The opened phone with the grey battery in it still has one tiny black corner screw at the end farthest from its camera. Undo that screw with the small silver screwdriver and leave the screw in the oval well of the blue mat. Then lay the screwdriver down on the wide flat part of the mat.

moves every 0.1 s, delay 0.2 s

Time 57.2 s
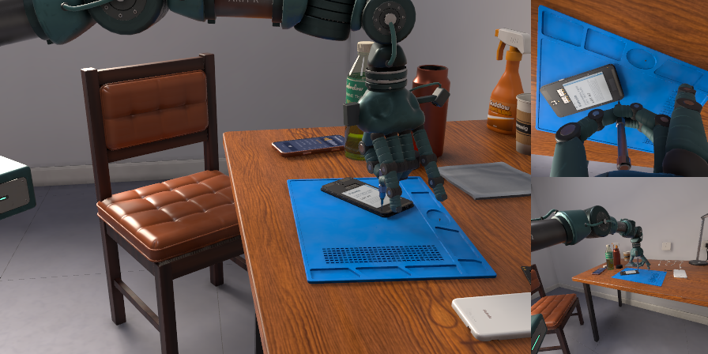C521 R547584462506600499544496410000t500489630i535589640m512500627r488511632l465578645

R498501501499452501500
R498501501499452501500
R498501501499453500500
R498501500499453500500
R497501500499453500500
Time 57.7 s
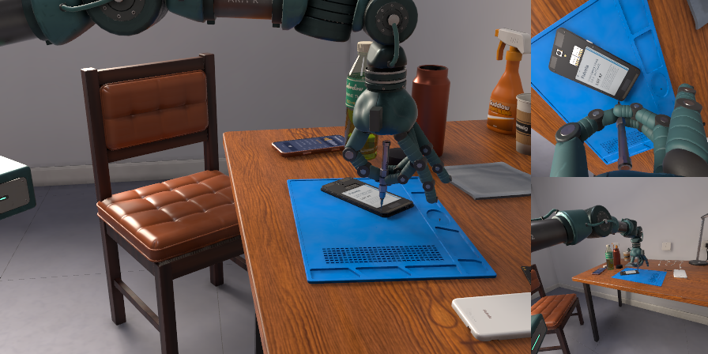C521 R546585463505600501595496469000t500489630i535589640m512500627r488511632l465578645

R497501499499453501500
R498501499499453500500
R498501499499453500500
R498501499499453500500
R498501498499454500500
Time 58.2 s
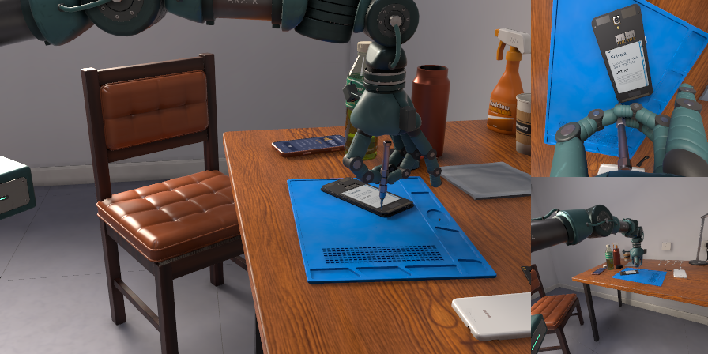C521 R545585462503600502587496548000t500489630i535589640m512500627r488511632l465578645

R498501498499454500500
R498501498498455500500
R499501498498456500500
R499501498499462500500
R500501498499470500500
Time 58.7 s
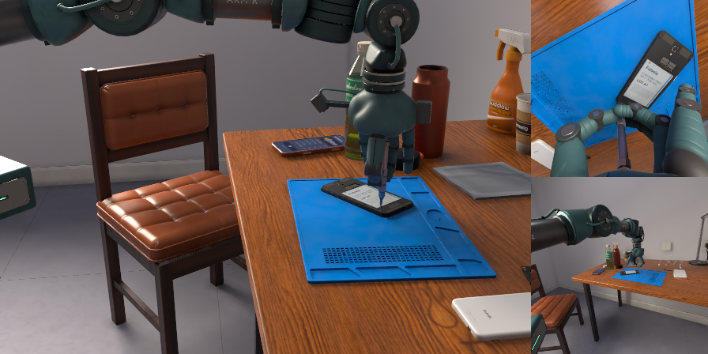C521 R544585462502600502527498596000t500489630i535589640m512500627r488511632l465578645

R500501499499483500500
hold
R500501500
hold
hold
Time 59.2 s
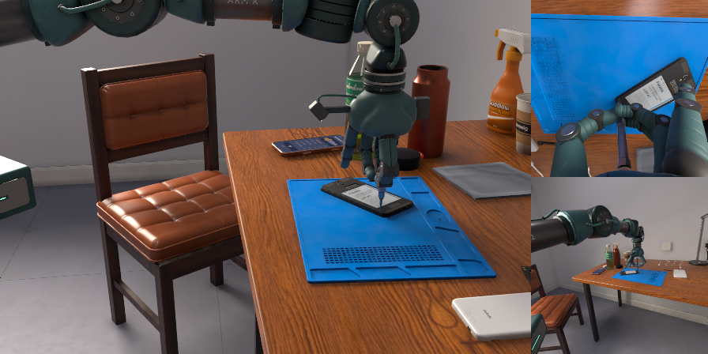C521 R543585461501600501491499600000t500489629i535589640m512500627r488512632l465578645

hold
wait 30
R500498500
R499496500500499500500
R496494497500493497500
R492495494500486494500
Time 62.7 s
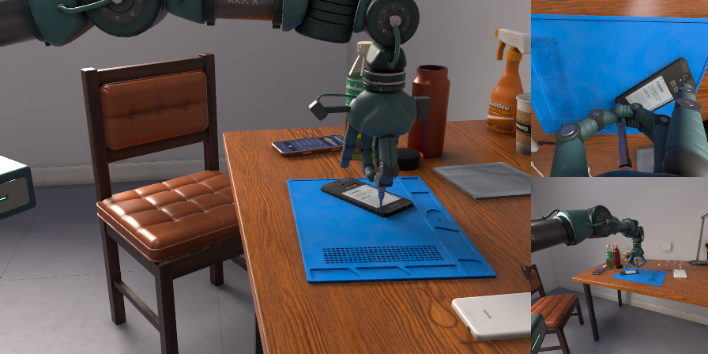C521 R543584461501600501491499600000t500489630i535589640m512500627r488511632l465578645

R489496492499481492500
R487500491498479492500
R489503492498482493500
R492506494499487495500
R496508498499493498500
